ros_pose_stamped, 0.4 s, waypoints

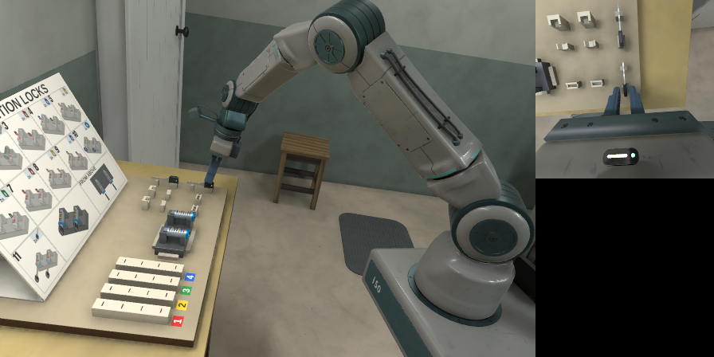R 476 -445 891, 23 -5 -97, -21 -98 0, 16. Base. Camera 572 464 1390, -23 -85 -47, -97 19 14
pose: {position: {x: 0.4756, y: -0.4449, z: 0.8914}, orientation: {x: 0.987, y: -0.107, z: 0.120, w: 0.011}}
gripper: {position: 0.0157}
base: {forward: 0.0000, left: 0.0000, turn_left: 0.000}

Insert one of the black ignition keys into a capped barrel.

pose: {position: {x: 0.4747, y: -0.4456, z: 0.8736}, orientation: {x: 0.987, y: -0.107, z: 0.120, w: 0.011}}
